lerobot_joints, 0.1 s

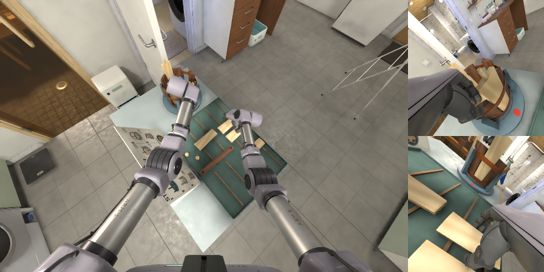R joints 33 -4 49 23 -54 -48, 624 -159 24, 0 0 -100, 77 64 0, 58, tips 15 10 124, 24 83 125, 5 84 125, -11 40 66, -27 38 59. L joints 47 -16 41 -31 -55 32, 730 124 190, 5 2 -100, -97 -22 -5, 9, tips 15 -34 124, 21 -58 125, 5 -58 125, -11 -40 66, -27 -38 59. Torso joints 569. Base. Head 0 69. Camera 216 0 856, 36 0 -93, 0 -100 0
{"right_j1.pos": 33.3, "right_j2.pos": -4.1, "right_j3.pos": 48.5, "right_j4.pos": 23.3, "right_j5.pos": -54.0, "right_j6.pos": -47.8, "right_grip.pos": 60, "right_thumb_x.pos": 15.1, "right_thumb_y.pos": 10.4, "right_thumb_z.pos": 124.5, "right_index_x.pos": 23.8, "right_index_y.pos": 82.8, "right_index_z.pos": 125.2, "right_middle_x.pos": 5.0, "right_middle_y.pos": 83.5, "right_middle_z.pos": 125.4, "right_ring_x.pos": -11.3, "right_ring_y.pos": 39.9, "right_ring_z.pos": 65.6, "right_little_x.pos": -27.1, "right_little_y.pos": 37.9, "right_little_z.pos": 59.1, "left_j1.pos": 47.2, "left_j2.pos": -16.4, "left_j3.pos": 41.4, "left_j4.pos": -31.0, "left_j5.pos": -54.6, "left_j6.pos": 31.6, "left_grip.pos": 9, "left_thumb_x.pos": 15.0, "left_thumb_y.pos": -34.0, "left_thumb_z.pos": 124.4, "left_index_x.pos": 21.4, "left_index_y.pos": -57.7, "left_index_z.pos": 124.8, "left_middle_x.pos": 5.0, "left_middle_y.pos": -57.8, "left_middle_z.pos": 125.0, "left_ring_x.pos": -11.3, "left_ring_y.pos": -40.1, "left_ring_z.pos": 66.2, "left_little_x.pos": -27.0, "left_little_y.pos": -37.6, "left_little_z.pos": 59.2, "t1.pos": 568.8, "forward.pos": 0.0, "left.pos": 0.0, "turn_left.pos": 0.0, "pan.pos": 0.1, "tilt.pos": 68.8}

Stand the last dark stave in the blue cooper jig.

{"right_j1.pos": 33.3, "right_j2.pos": -4.1, "right_j3.pos": 48.5, "right_j4.pos": 23.3, "right_j5.pos": -54.0, "right_j6.pos": -47.8, "right_grip.pos": 60, "right_thumb_x.pos": 14.9, "right_thumb_y.pos": 10.0, "right_thumb_z.pos": 124.5, "right_index_x.pos": 23.8, "right_index_y.pos": 82.5, "right_index_z.pos": 125.2, "right_middle_x.pos": 5.0, "right_middle_y.pos": 84.0, "right_middle_z.pos": 125.6, "right_ring_x.pos": -11.5, "right_ring_y.pos": 39.7, "right_ring_z.pos": 65.8, "right_little_x.pos": -27.2, "right_little_y.pos": 37.9, "right_little_z.pos": 59.1, "left_j1.pos": 47.2, "left_j2.pos": -16.4, "left_j3.pos": 41.6, "left_j4.pos": -31.0, "left_j5.pos": -54.8, "left_j6.pos": 31.5, "left_grip.pos": 6, "left_thumb_x.pos": 15.4, "left_thumb_y.pos": -37.4, "left_thumb_z.pos": 123.1, "left_index_x.pos": 21.4, "left_index_y.pos": -57.5, "left_index_z.pos": 124.7, "left_middle_x.pos": 5.0, "left_middle_y.pos": -55.8, "left_middle_z.pos": 124.2, "left_ring_x.pos": -11.3, "left_ring_y.pos": -40.1, "left_ring_z.pos": 65.3, "left_little_x.pos": -27.3, "left_little_y.pos": -37.7, "left_little_z.pos": 59.5, "t1.pos": 568.8, "forward.pos": 0.1, "left.pos": 0.0, "turn_left.pos": 0.0, "pan.pos": 0.1, "tilt.pos": 68.8}
